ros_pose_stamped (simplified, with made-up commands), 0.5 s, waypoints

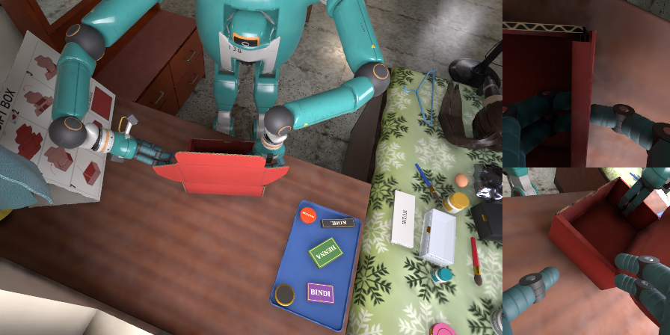R 535 -220 115, -23 73 -64, 68 59 44, 55, tips 0 -36 140, 12 36 141, -12 36 141. L 513 64 25, 1 -7 -100, 0 100 -7, 5, tips 0 10 127, 12 -12 131, -12 -12 131. Base. Camera 966 -8 796, -51 4 -86, -3 100 6
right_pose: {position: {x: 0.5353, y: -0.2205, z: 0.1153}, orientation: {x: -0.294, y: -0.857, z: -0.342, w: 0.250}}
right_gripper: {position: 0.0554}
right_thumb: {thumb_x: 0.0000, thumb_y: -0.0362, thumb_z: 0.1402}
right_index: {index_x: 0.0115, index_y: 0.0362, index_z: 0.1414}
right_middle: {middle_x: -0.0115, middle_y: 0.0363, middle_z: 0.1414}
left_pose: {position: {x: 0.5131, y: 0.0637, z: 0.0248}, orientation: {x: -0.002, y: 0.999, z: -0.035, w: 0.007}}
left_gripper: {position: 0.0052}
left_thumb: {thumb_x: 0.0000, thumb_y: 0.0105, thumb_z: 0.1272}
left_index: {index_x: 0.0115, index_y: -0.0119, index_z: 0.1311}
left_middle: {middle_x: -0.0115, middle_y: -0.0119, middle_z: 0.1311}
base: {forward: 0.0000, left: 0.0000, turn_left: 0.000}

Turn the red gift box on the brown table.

right_pose: {position: {x: 0.5348, y: -0.2271, z: 0.1252}, orientation: {x: -0.012, y: -0.935, z: -0.319, w: 0.155}}
right_gripper: {position: 0.0500}
right_thumb: {thumb_x: 0.0000, thumb_y: -0.0321, thumb_z: 0.1391}
right_index: {index_x: 0.0115, index_y: 0.0328, index_z: 0.1397}
right_middle: {middle_x: -0.0115, middle_y: 0.0331, middle_z: 0.1398}
left_pose: {position: {x: 0.5128, y: 0.0635, z: 0.0244}, orientation: {x: -0.003, y: 0.999, z: -0.035, w: 0.006}}
left_gripper: {position: 0.0000}
left_thumb: {thumb_x: 0.0000, thumb_y: 0.0069, thumb_z: 0.1251}
left_index: {index_x: 0.0115, index_y: -0.0063, index_z: 0.1280}
left_middle: {middle_x: -0.0115, middle_y: -0.0070, middle_z: 0.1280}
base: {forward: 0.0001, left: 0.0000, turn_left: 0.000}
